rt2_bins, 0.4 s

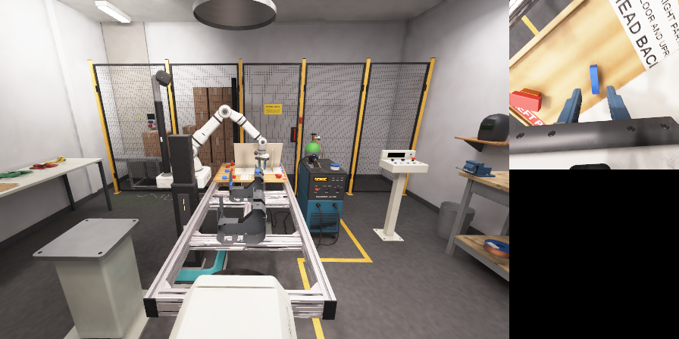R 137 -559 123, -1 -1 -100, 50 87 -1, 37. Base. Camera -1567 -531 638, 96 2 -30, 2 -100 0

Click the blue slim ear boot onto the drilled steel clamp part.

0 128 128 123 128 128 128 168 128 128 128
